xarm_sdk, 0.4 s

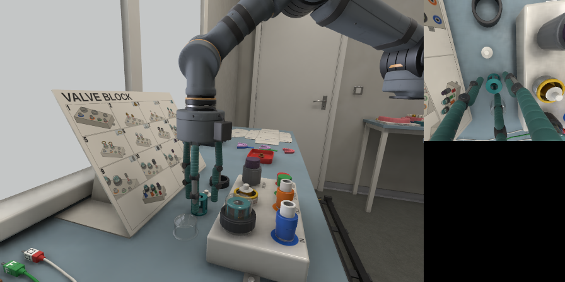R 639 129 36, -1 0 -100, -82 -58 1, 55. Camera 496 542 269, 27 -94 -22, -96 -28 3
arm.set_servo_cartesian([639.4, 129.4, 35.7, 179.6, 0.5, -54.8])
arm.set_gripper_position(364)

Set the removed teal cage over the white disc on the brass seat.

arm.set_servo_cartesian([639.8, 129.6, 34.9, 179.7, 0.5, -54.7])
arm.set_gripper_position(198)
